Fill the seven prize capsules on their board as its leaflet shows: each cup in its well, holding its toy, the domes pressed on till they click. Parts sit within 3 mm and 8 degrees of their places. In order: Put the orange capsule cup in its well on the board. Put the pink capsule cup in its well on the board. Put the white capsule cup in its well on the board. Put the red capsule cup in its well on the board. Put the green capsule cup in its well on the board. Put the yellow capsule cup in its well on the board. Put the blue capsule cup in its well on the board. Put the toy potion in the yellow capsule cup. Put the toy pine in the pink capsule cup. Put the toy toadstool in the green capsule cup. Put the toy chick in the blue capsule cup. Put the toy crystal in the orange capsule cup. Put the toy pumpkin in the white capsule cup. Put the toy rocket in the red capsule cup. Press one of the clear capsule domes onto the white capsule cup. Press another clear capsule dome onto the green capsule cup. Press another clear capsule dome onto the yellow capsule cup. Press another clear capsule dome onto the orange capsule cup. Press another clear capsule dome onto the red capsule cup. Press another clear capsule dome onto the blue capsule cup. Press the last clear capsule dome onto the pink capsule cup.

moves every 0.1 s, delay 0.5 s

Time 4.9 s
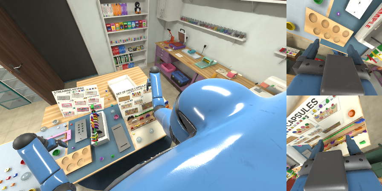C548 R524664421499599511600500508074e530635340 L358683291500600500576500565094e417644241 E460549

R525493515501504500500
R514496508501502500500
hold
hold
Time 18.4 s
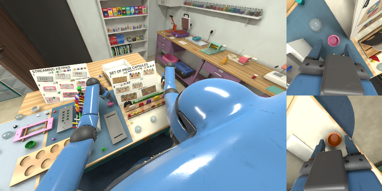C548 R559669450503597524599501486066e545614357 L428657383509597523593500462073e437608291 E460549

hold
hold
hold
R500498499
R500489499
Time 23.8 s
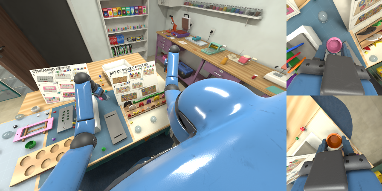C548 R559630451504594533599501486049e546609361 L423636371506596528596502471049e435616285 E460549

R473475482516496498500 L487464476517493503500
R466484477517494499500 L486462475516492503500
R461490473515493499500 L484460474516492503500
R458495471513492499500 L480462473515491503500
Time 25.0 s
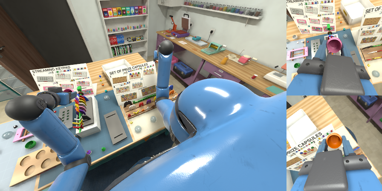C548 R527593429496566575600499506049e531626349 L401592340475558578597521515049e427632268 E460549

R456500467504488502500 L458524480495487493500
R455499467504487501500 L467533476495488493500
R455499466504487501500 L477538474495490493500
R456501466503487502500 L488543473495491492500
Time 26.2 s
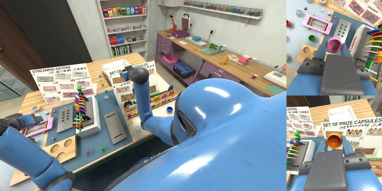C548 R469594385453549573584499555049e509642323 L358620312458578547578504562049e415639250 E460549

R500504500 L502522487496496495500
R500500500 L501511493
hold
L500500500
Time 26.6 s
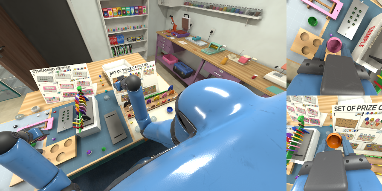C548 R459609376449559563577499564049e510647313 L359641300464586535571501570049e421646241 E460549

hold
L500501500499500500500
L501509499497500497500
L501518499495500494500
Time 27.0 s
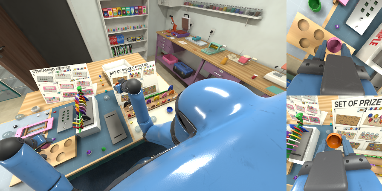C548 R458612376448558562577500564049e512649310 L360651294469591528566500575049e424648236 E460549

R500500500 L501524499494500493500
L501525499493500493500
L501523499495500495500
L501519499497500497500
L501514499
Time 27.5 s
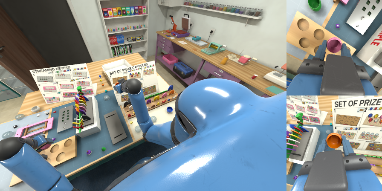C548 R458612376448558562576500564049e512649310 L360653294471592526566500575049e424648237 E460549

L501509500500500499514
L500504500500500500500
hold
hold
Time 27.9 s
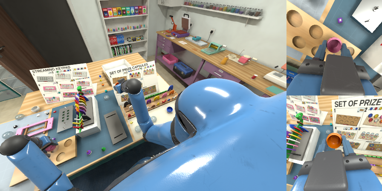C548 R459612376448558562576500564049e512649310 L360664293480596517566500575049e423648237 E460549

L501498500
L501491500
L500482500
L499475501503500503500
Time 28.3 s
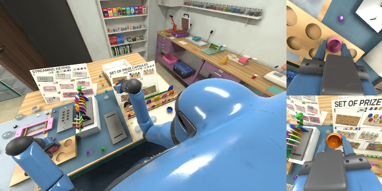C548 R459612376448558562576500564049e512649310 L360668293482597516566500575056e424648237 E460549

L498472501506500506500
L499475501506500506500
L499479501504500505500
L499488501502500503500
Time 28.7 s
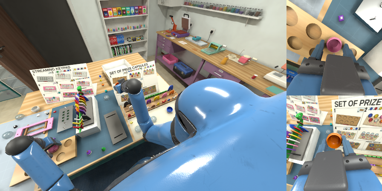C548 R459612376448558562576500564049e512649310 L360667293481597516566500575063e424648237 E460549

hold
L500500500
hold
hold
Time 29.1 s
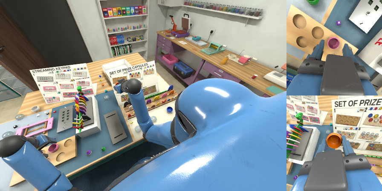C548 R459612376448558562576500564049e512649310 L360656294475594522566500575063e423648238 E460549

R500495500e500496500 L500496500e501496500
R500488500e500489500 L500489500e501489500
R500481500e500482500 L500481500e500482500
R501476499e498478502 L500476499e499479501
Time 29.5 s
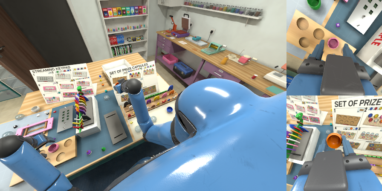C548 R459613376448558562576500564049e512649310 L360653294472593524566500575063e423647238 E460549

R501473499e496477504 L500473499e498478502
R500477500e498478502 L501476500e499479501
R500480500e500480499 L501480500e501480500
R500480500e500480499 L500480500e501480500
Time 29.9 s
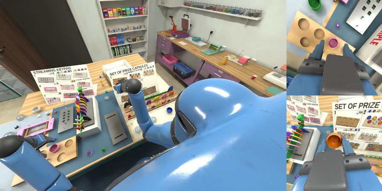C548 R458612376448558562576500564049e512650310 L360653294472593524566500575063e423648238 E460549

R500479500e500480499 L500479500e500480500
R500480500e500480499 L500480500e500480500
R500480500e500480499 L500480500e501480499
R500483500e503481496 L500483500e502481498
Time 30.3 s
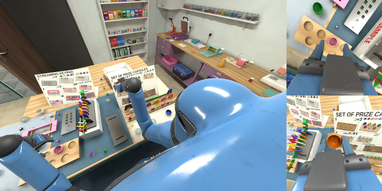C548 R459611376448558562577500564049e511648311 L360651294472593524566500575063e422647239 E460549

R500490500e504487494 L500490500e503486497
hold
hold
R500499500 L500499500
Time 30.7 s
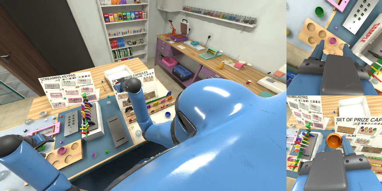C548 R458611376448558562577500564049e511649311 L360651294472593524566500575063e422648238 E460549

hold
hold
L508503496501501501500
L518508491502502502500
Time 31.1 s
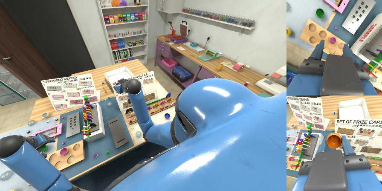C548 R458613376448558562577500564049e512649310 L359653294472593524566500575063e423647238 E460549

R501499499 L527513486502503501500
L534516482500504500500
L538518481500504500500
L538519481501504501500
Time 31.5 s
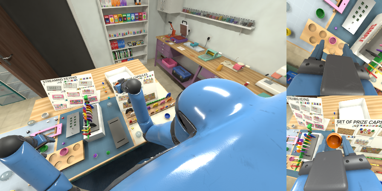C548 R459613376448558562576500564049e512649310 L360653294472593524567500575063e423647238 E460549

L536519482501505501500
L534517483501505500500
L526513487501504500500
L518509491500503500500
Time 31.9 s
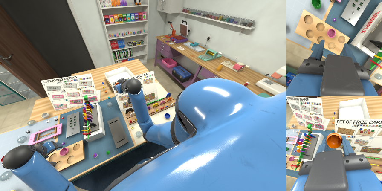C548 R459612376448558562576500564049e512649310 L373659287472592527570500571063e433653229 E460549

L509504495
hold
L500500500500500500500
hold
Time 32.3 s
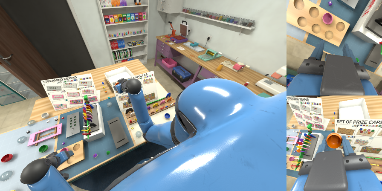C548 R459612376448558562576500564049e512649310 L388667280473591531575500566063e449656215 E460549

L500500500
B499502498
B497504494
B495508489
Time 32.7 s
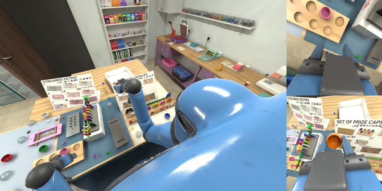C548 R459612376448558562576500564049e512649310 L391669278474591531576500565063e454656210 E460549

B493511485
B491514481
B489517477
B487521472
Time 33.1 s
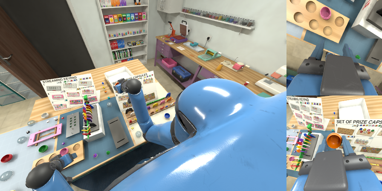C548 R459613376448558562576500564049e512649310 L391669278473591531576500565063e454656209 E460549

B486523468
B484526464
B482529461
B481532457
